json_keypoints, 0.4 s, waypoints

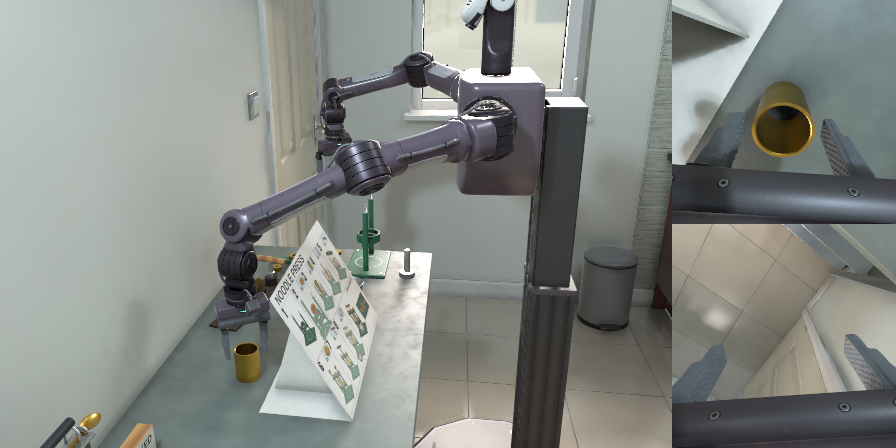R 541 -461 210, 0 0 -100, 76 65 0, 110. L 582 434 70, 0 0 -100, 87 50 0, 70. Base. Camera 149 1561 809, 18 -92 -36, -98 -18 -3
{"right": {"points": [541.3, -461.3, 329.5, 491.5, -503.4, 209.6, 589.8, -418.4, 209.5]}, "left": {"points": [581.8, 433.6, 189.8, 620.6, 456.2, 69.8, 542.7, 411.2, 69.9]}, "base": [0.0, 0.0, 0.000]}

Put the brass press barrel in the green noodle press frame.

{"right": {"points": [541.0, -461.7, 329.6, 491.2, -503.7, 209.6, 589.6, -418.7, 209.5]}, "left": {"points": [581.9, 433.2, 176.4, 621.1, 455.8, 56.5, 543.2, 410.6, 56.3]}}
